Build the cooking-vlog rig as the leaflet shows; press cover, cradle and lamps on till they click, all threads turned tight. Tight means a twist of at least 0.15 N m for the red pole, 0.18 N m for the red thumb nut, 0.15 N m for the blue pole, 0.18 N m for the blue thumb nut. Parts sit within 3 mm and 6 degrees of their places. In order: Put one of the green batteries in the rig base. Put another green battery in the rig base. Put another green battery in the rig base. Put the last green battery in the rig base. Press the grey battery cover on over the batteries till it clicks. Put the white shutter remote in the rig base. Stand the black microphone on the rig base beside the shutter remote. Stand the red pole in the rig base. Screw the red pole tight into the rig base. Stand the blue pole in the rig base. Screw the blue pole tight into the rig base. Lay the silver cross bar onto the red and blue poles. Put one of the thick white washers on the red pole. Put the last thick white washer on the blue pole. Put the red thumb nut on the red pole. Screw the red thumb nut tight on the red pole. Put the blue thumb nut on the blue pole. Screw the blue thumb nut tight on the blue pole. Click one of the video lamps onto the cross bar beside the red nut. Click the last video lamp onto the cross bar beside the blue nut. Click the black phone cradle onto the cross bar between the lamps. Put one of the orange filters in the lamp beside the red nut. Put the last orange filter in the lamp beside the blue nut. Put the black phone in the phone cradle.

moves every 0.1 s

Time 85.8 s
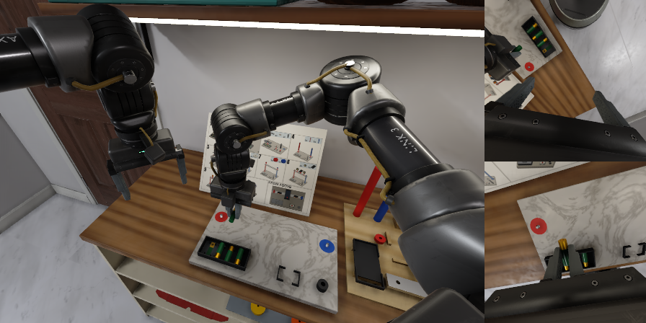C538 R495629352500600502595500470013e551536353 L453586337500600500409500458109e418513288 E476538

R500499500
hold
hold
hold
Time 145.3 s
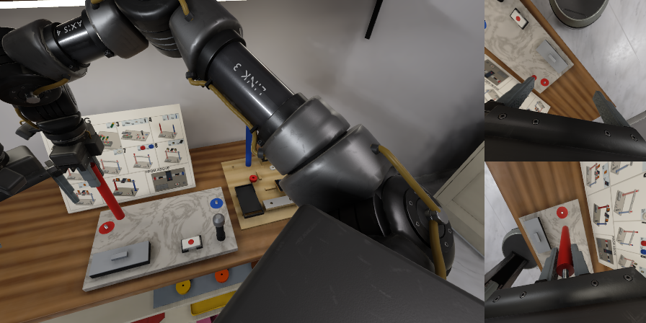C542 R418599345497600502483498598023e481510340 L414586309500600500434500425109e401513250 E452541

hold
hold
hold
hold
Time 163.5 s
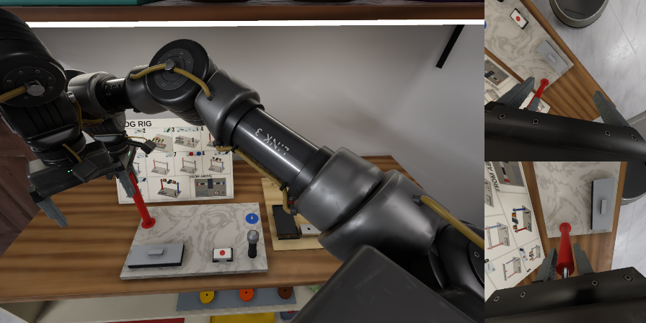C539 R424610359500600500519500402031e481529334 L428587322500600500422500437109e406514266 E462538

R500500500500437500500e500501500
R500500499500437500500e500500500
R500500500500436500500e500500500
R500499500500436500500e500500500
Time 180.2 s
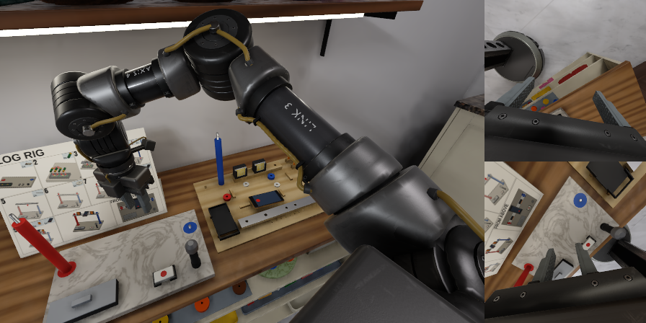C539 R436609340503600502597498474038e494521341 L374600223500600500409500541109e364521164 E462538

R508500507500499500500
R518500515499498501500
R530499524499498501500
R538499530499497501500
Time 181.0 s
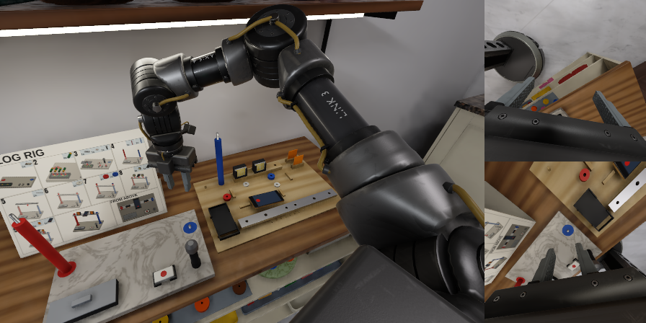C539 R459609360500600500598500482038e516520354 L374600223500600500409500541109e364521164 E462538

R534502543
R530503545500497500500
R526504549
R522505550501497500500
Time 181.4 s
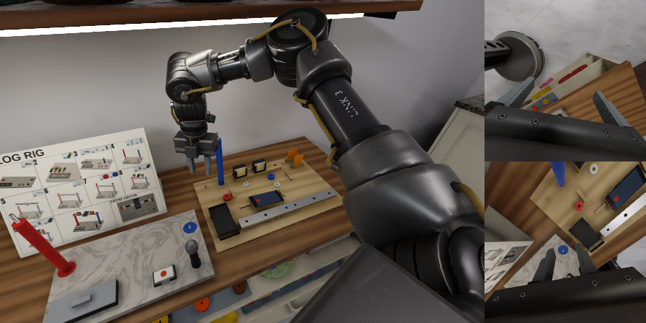C539 R470610377500600499599500485038e526521358 L374600223500600500409500541109e364521164 E462538

R520505550
R519504550500498500500
R516503543500498500500
R512503532
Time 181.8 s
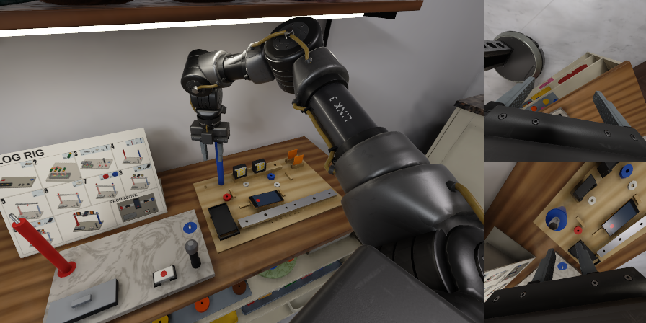C539 R477611395500600499599500488038e526525359 L374600223500600500409500541109e364521164 E462538

R507502518501499500500
hold
hold
hold
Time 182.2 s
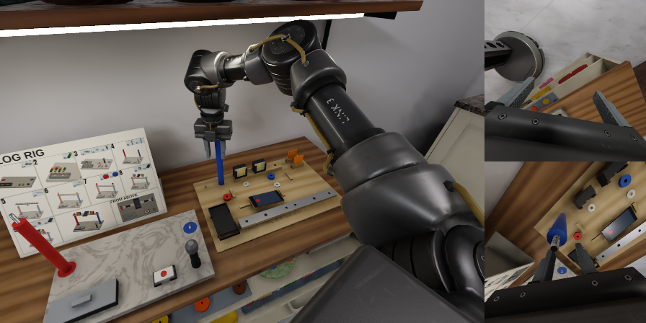C539 R478612398500600500599500489038e525526360 L374600223500600500409500541109e364521164 E462538

R500501507
R502502515
R503503522
R503504524500500499500
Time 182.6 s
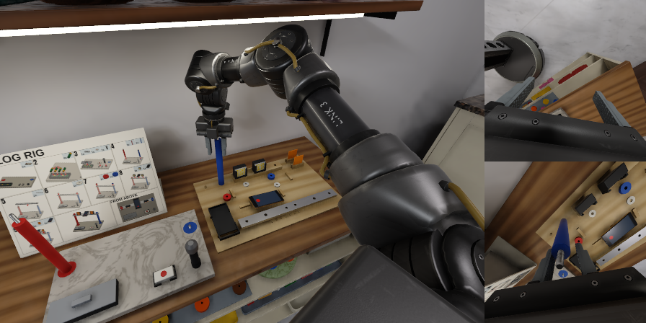C539 R479612403500600500599500489038e522528359 L374600223500600500409500541109e364521164 E462538

R502503520
R501501513
R501500506
hold
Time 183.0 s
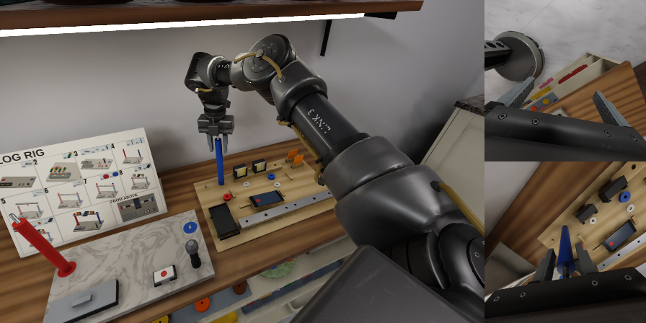C539 R479613409501600500599499489038e517531359 L374600223500600500409500541109e364521164 E462538

hold
R500500500501500500462
hold
hold
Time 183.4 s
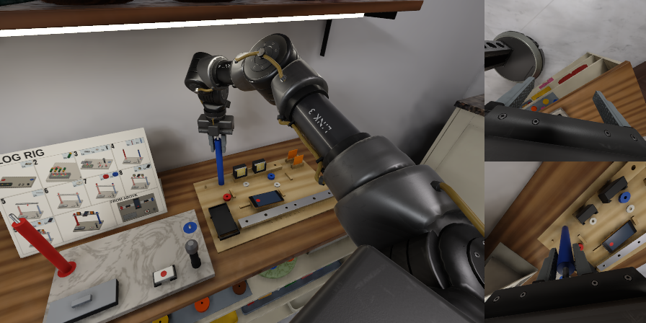C539 R479613409501600500599499489024e517531359 L374600223500600500409500541109e364521164 E462538

hold
hold
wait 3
R500491500
R499484498500499501500
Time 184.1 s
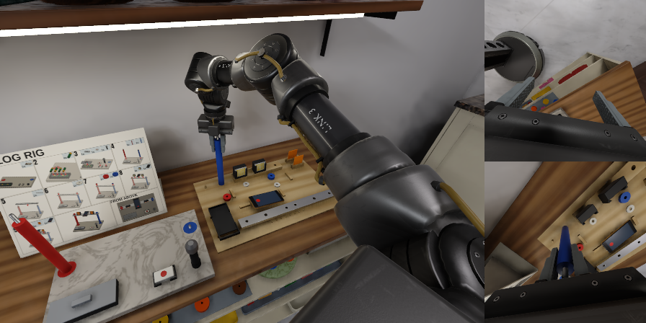C539 R479613409501600500599500489023e517530358 L374600223500600500409500541109e364521164 E462538

R492482486502493506500
R484487471504485512500
R475489457506477516500e563491512
R474491451507473513500
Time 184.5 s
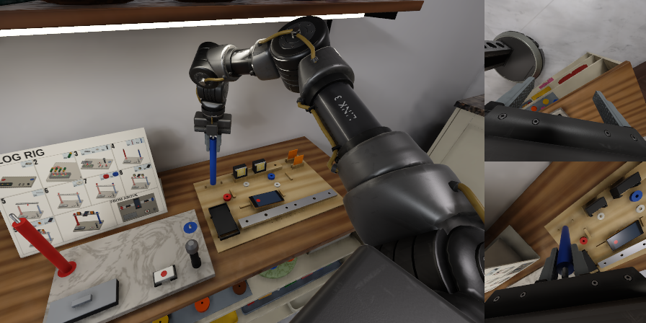C539 R476608402491600504600509501023e532524361 L374600223500600500409500541109e364521164 E462538

R474491448507470504500
R475491447505468494500
R477491446504467488500
R479493446503467487500
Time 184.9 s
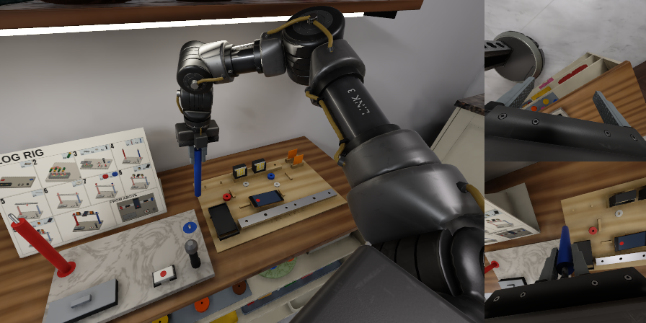C539 R465604380488599507589507546023e531519359 L374599223500600500409500541109e364521164 E462538

R484497444500469489500
R488502445497471491500
R492505454495478495500
R495506465495483497500
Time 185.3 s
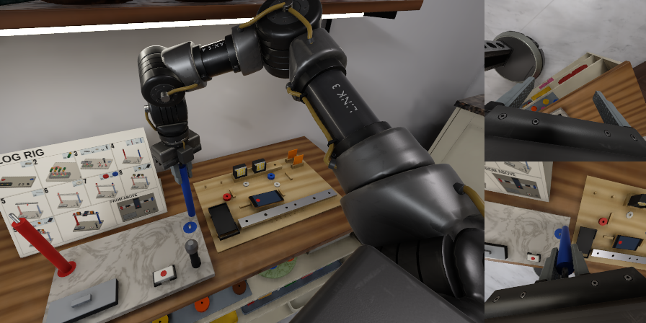C539 R460604360499600503565498576023e520515354 L374599223500600500409500541109e364521164 E462538

R498505480
hold
R500500499
R500499501500500500500
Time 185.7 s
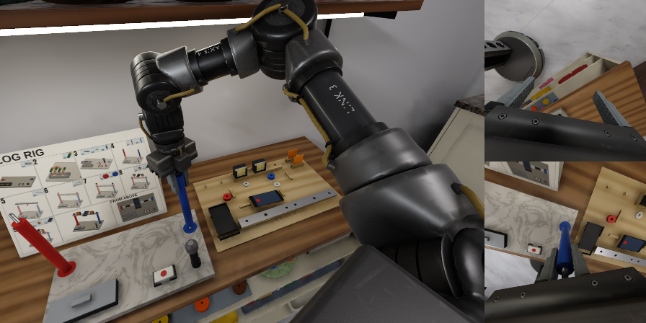C539 R459605355500600500560500580023e518516353 L374599223500600500409500541109e364521164 E462538

hold
hold
hold
R499500500
R499502500
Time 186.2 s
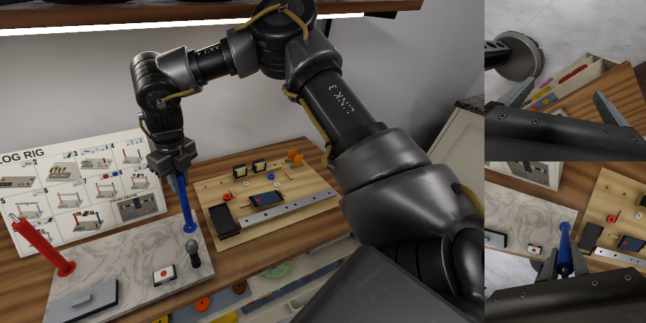C539 R459605355500600500560500580023e518516353 L374599223500600500409500541109e364521164 E462538

R499504500
R500506500
R500506500
R500506499
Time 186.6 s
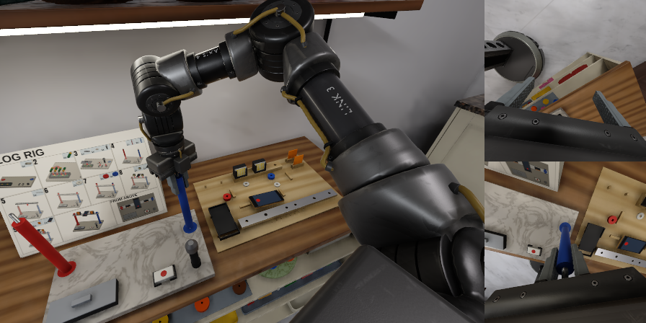C539 R459607355500600500560500580023e518517354 L374600223500600500409500541109e364521164 E462538

R500506500
R500505500
hold
hold
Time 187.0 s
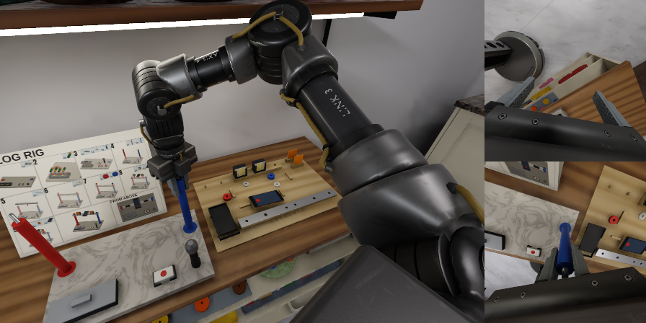C539 R459609355500600500560500580023e517518354 L374599223500600500409500541109e364521164 E462538

R500501500
hold
R500501500500502500505
R500500500500514500500e499500500
R500500500500530500500
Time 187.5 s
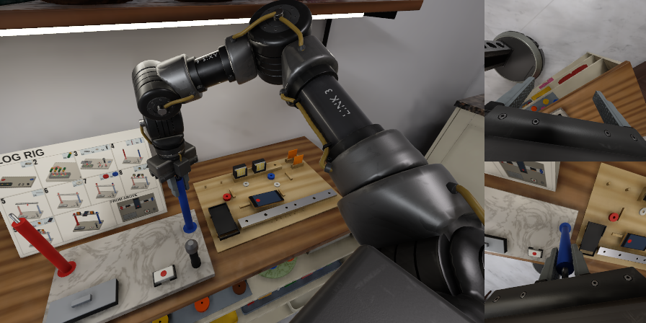C539 R459609355500600500564500577023e517518354 L374600223500600500409500541109e364521164 E462538

R500500500500547500500
R500500500500557500500
R500500500500563500500e499503501
R499500500500565500500e499499499
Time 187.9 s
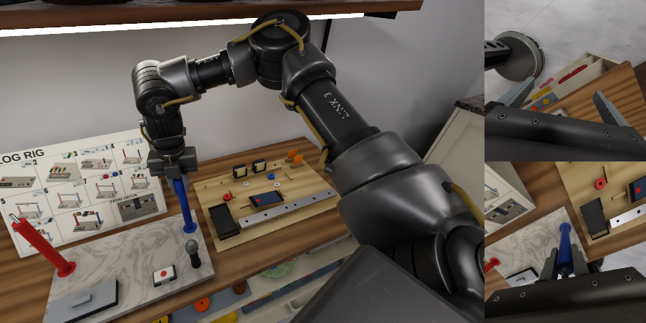C539 R459609355500600500600500508023e518521355 L374600223500600500409500541109e364521164 E462538

R499500500500565500500
R499500500500565500500e499501500
R499500500500565500500e500500500
R499500500500565500500e499495498
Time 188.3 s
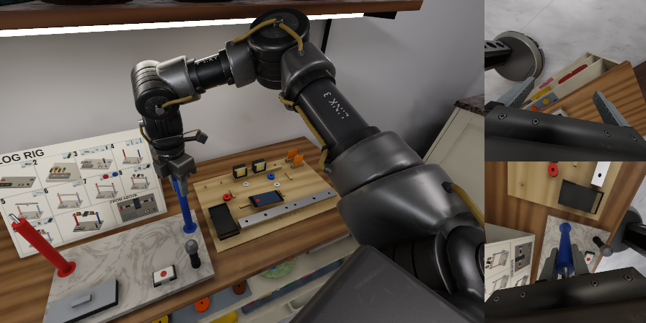C539 R459609355500600500572500430023e517521355 L374600223500600500409500541109e364521164 E462538

R499500500500565500500e500499500
R499500501500566500500e500500500
R500500501500566500500e501500500
R500500501500563500500
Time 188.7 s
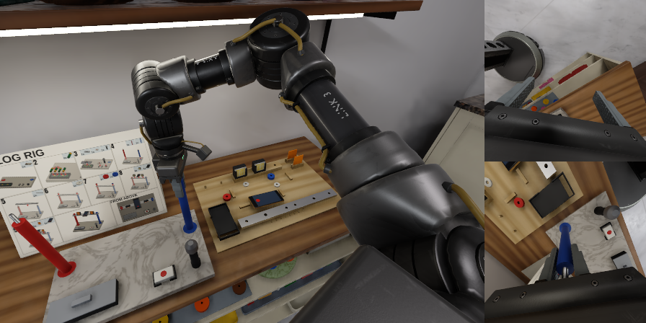C539 R459609355500600500494500400023e517521355 L374600223500600500409500541109e364521164 E462538

R500500501500556500500e501503502
R500500501500542500510e500497499
R500500500500513501508
R500500500500483501500
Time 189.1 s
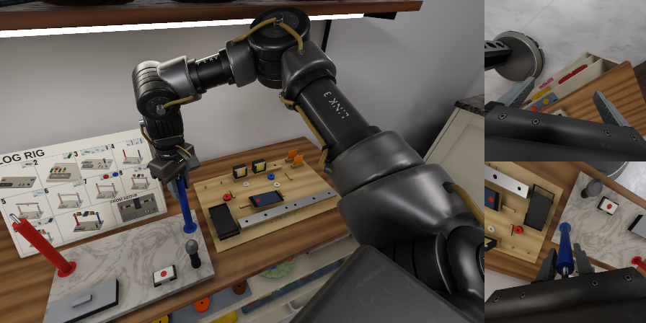C539 R459609355500600500455500411033e517521355 L374600223500600500409500541109e364521164 E462538

R500500500500457500500e499490495
R500500500500443500500
R500499500500438500500
R500499500500437500500e497488493
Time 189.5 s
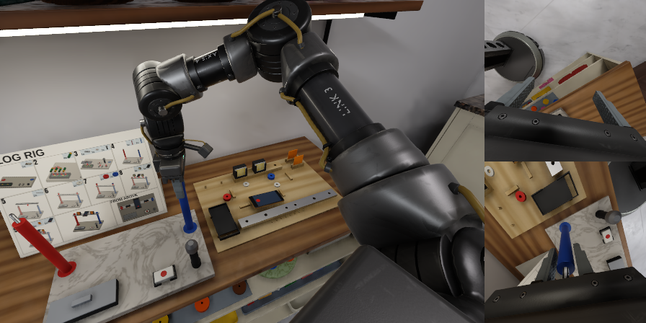C539 R459609355500600500525500403031e517517353 L374600223500600500409500541109e364521164 E462538

R500500500500437500500
R500500500500436500500e499493496
R500500499500437500500
R501500500500437500500e501502501
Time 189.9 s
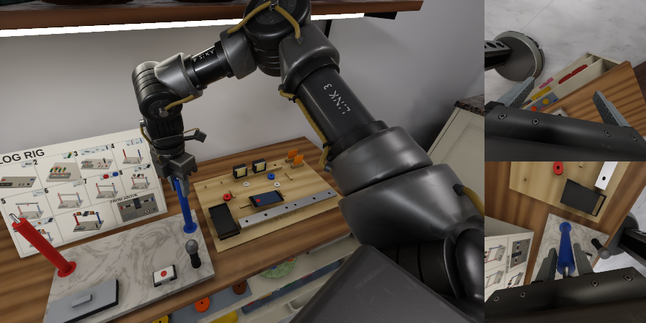C539 R459609355500600500589499454031e516514351 L374600223500600500409500541109e364521164 E462538

R501500500500437500500
R500500500500437501500e502502502
R500500500500437501500
R500500500500437500500e500499500
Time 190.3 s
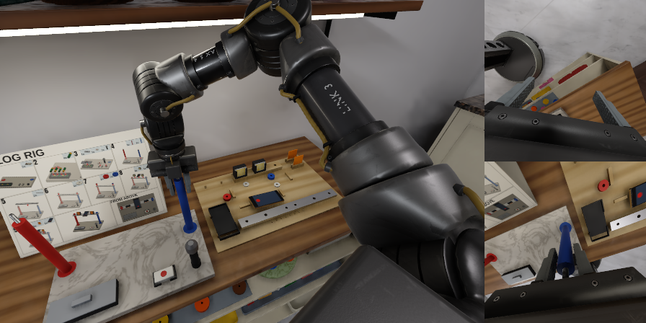C539 R459609355500600500594500535031e516514352 L374600223500600500409500541109e364521164 E462538

R500500500500437500500e499501500
R500500500500437500500
R500500500500437500500e501502501
R501499500500436500500
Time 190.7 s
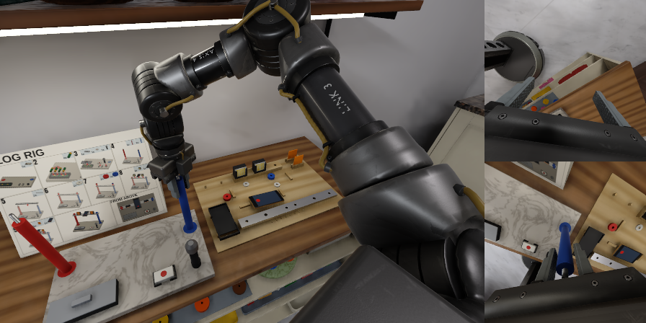C539 R459609355500600500537500593031e516514351 L374600223500600500409500541109e364521164 E462538

R500499500500437500500e501502502
R500500500500437500500
R500500500500436500500e501501501
R500500500500436500500
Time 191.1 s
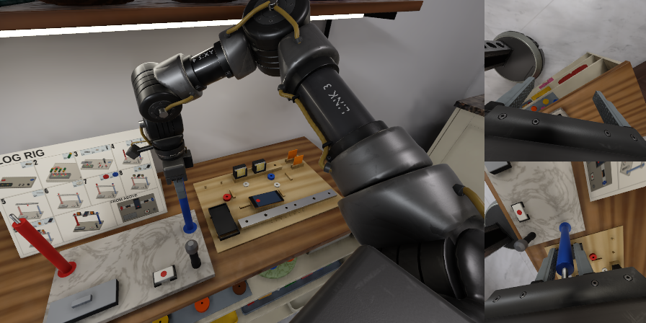C539 R459609355500600500456500590031e516514351 L374600223500600500409500541109e364521164 E462538

R500500500500436500500e502502501
R500500500500438500500
R500500500500446500500e501500501
R501500501500459500488
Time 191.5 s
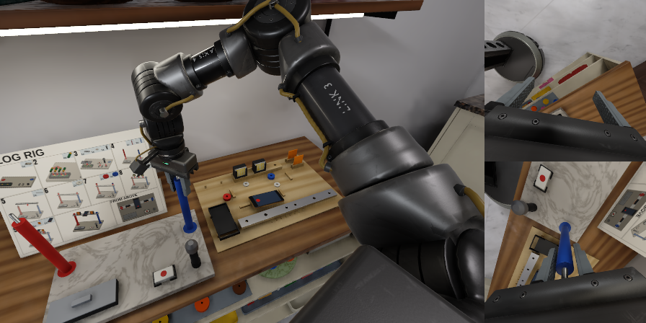C539 R459609355500600501406500535031e516514351 L374600223500600500409500541109e364521164 E462538

R500500500500488500500
R500500500500518500500
R500500499500543500500
R500500500500557500500
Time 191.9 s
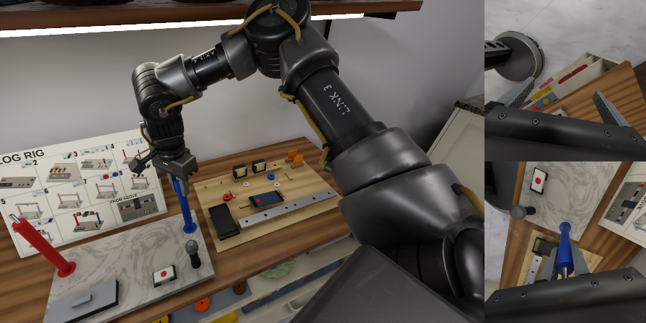C539 R459610355500600501418500558024e516515352 L374600223500600500409500541109e364521164 E462538

R500500500500562500495
R499500500500563500500
R499500500500563500500e502509504
R499500500500563500500
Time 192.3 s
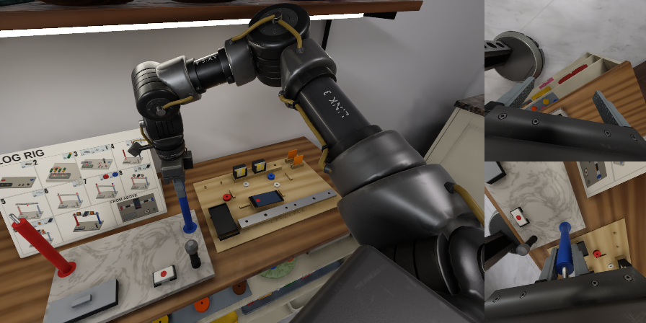C539 R459609355501600500488500599023e517519354 L374600223500600500409500541109e364521164 E462538

R499500500500563500500
R499500500500563500500e501503502
R499500500500564500500
R499500501500564500500e500497499
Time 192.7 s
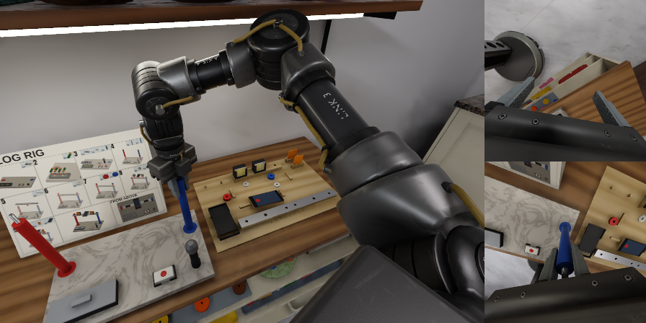C539 R459610355501600500556500583023e517521355 L374600223500600500409500541109e364521164 E462538

R499500501500564500500e501497499
R499500501500563500500
R499500501500563500500e500499500
R500500501500563500500
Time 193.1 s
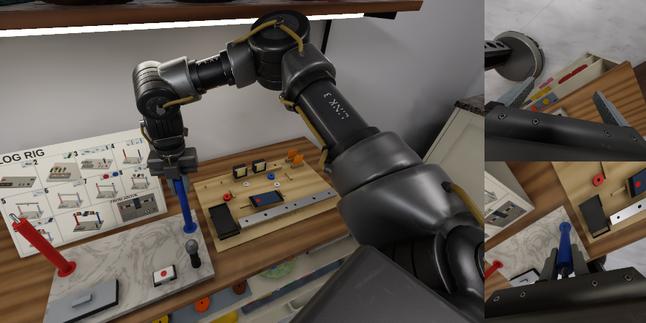C539 R459610355500600499599500514023e518522356 L374600223500600500409500541109e364521164 E462538

R500500501501564500500e500500500
R500500501500564500500e500499499
R500500501500563500500
R500500501500563500500e499498499
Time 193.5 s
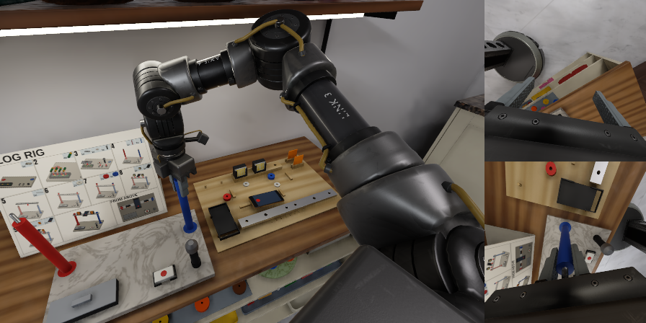C539 R459610355500600500569500428023e518521356 L374600223500600500409500541109e364521164 E462538

R500500501500564500500
R500500501500563500500e499498499
R500500501500563500500e499498499
R501500500500562500500
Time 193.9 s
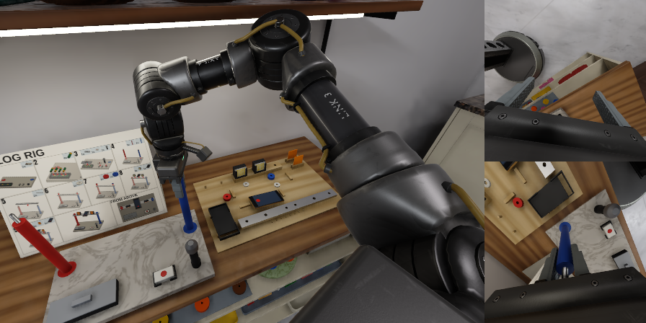C539 R459610355499600500493500400023e518521356 L374600223500600500409500541109e364521164 E462538

R501500500500554500500e500502501
R501500500500544500500e499497498
R501500500500526500500
R501500500500512500500
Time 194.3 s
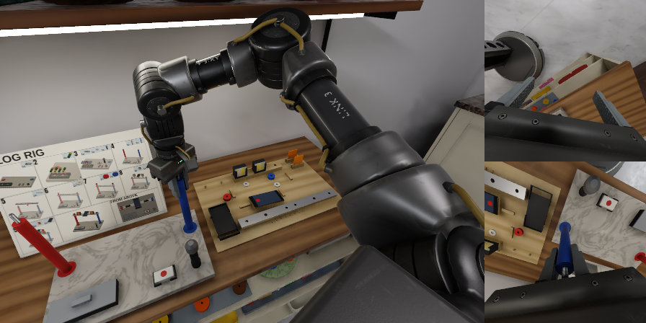C539 R459610355499600500446500416023e518521355 L374600223500600500409500541109e364521164 E462538

hold
hold
hold
R501500500500485499510
R501500499500470499508e497492496
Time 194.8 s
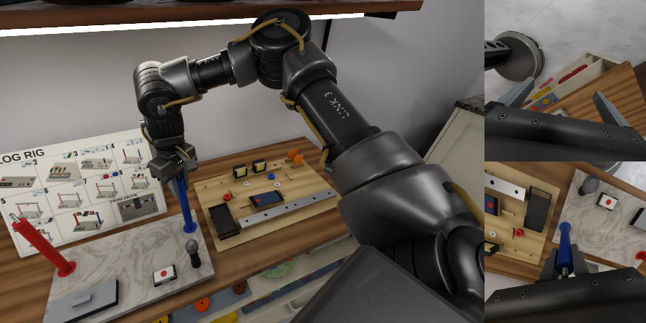C539 R459610355499600500445500416023e518521355 L374600223500600500409500541109e364521164 E462538

R501500499500453499500
R500499499500444500500
R500500500500438500500e496489493
R500499500500437500500
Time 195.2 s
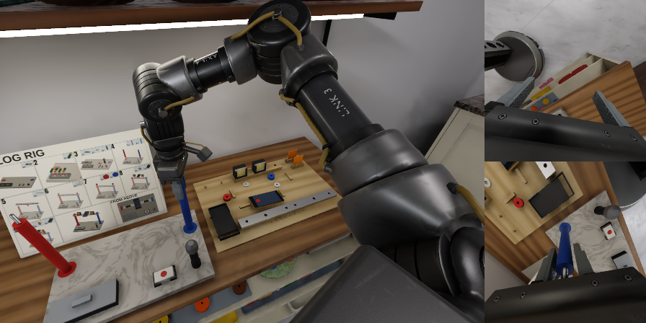C539 R459610355500600500515500401031e517517353 L374600223500600500409500541109e364521164 E462538

R500499500500436500500
R500499500500437500500e499496498
R500500501500437500500
R500500500500437500500e500500500
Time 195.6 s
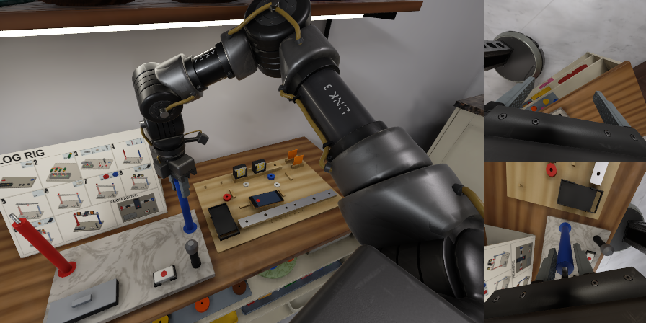C539 R459610355500600500583500445031e516514352 L374600223500600500409500541109e364521164 E462538

R500500500500437500500
R500500500500437500500e501502501
R501500500500437500500e501502501
R500500500500437500500
